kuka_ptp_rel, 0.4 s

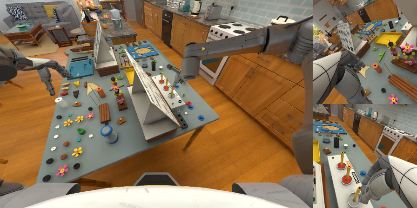R joints 97 54 -99 104 -123 60 -63, 664 -119 156, 14 28 -95, 90 -43 0, 0, tips 18 41 122, 20 59 123, 7 47 79, -11 44 71. L joints 16 70 12 134 67 -97 41, 514 437 282, 0 0 -100, -100 0 0, 104, tips 9 10 133, 25 -112 135, 7 -113 135, -11 -113 131. Torso joints 720. Base. Head 0 50. Camera 132 1 594, 64 0 -77, 0 -100 0

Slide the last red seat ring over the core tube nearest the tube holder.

R: PTP_REL {A1 -1.29, A2 -4.60, A3 0.76, A4 -0.55, A5 2.25, A6 19.76, A7 23.36}
R: GRIP(28.6)
R: SET_thumb({thumb_x -2.1, thumb_y -13.4, thumb_z 0.2})
R: SET_index({index_x -1.8, index_y 14.9, index_z 0.1})
R: SET_middle({middle_x 0.0, middle_y 0.0, middle_z 1.1})
R: SET_ring({ring_x 0.0, ring_y 0.0, ring_z 1.3})
L: PTP_REL {A1 0.04, A2 -0.01, A3 -0.08, A4 -0.07, A5 -0.03, A6 0.03, A7 -0.03}
